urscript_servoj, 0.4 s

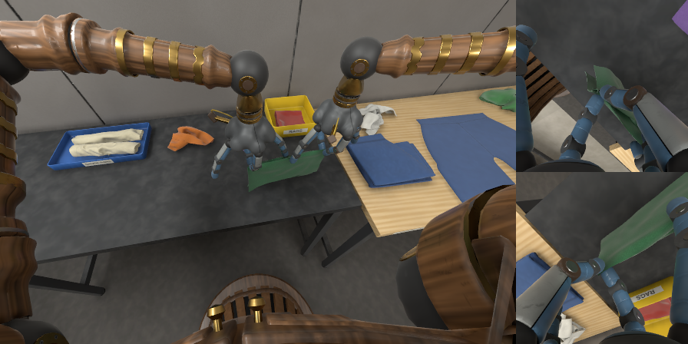R joints 71 108 -91 132 102 -78 47, 506 -306 163, 0 0 -100, 98 20 0, 0, tips 0 -8 179, 116 0 177, 1 10 179, -115 0 177. L joints 20 107 -94 119 -78 79 109, 491 -60 162, 1 0 -100, 98 20 1, 0, tips 0 9 180, 116 0 177, 0 -10 180, -115 0 177. Torso joints 265. Base. Head -10 54. Camera 108 -14 650, 58 -10 -81, -17 -99 0
servoj([1.2406, 1.8795, -1.5884, 2.2973, 1.7880, -1.3549, 0.8283]) # right
rq_move(255) # right
set_thumb([0.000, -0.008, 0.179]) # right
set_index([0.116, 0.000, 0.177]) # right
set_middle([0.001, 0.010, 0.179]) # right
set_ring([-0.115, 0.000, 0.177]) # right
servoj([0.3511, 1.8595, -1.6336, 2.0838, -1.3556, 1.3784, 1.9064]) # left
rq_move(255) # left
set_thumb([0.000, 0.009, 0.180]) # left
set_index([0.116, 0.000, 0.177]) # left
set_middle([0.000, -0.010, 0.180]) # left
set_ring([-0.115, 0.000, 0.177]) # left
set_torso([0.265])
set_base([0.000, 0.000, 0.0000])
set_head([-0.1725, 0.9423])

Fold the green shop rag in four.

servoj([1.2882, 1.8478, -1.5724, 2.3751, 1.7630, -1.3736, 0.8644]) # right
set_thumb([0.000, 0.005, 0.171]) # right
set_middle([0.000, -0.008, 0.168]) # right
servoj([0.3370, 1.8612, -1.6384, 2.1496, -1.3648, 1.3602, 1.9830]) # left
set_thumb([0.000, -0.006, 0.171]) # left
set_index([0.115, 0.000, 0.177]) # left
set_middle([0.000, 0.011, 0.167]) # left
set_ring([-0.116, 0.000, 0.177]) # left
set_torso([0.266])
set_base([0.000, 0.000, -0.0005])
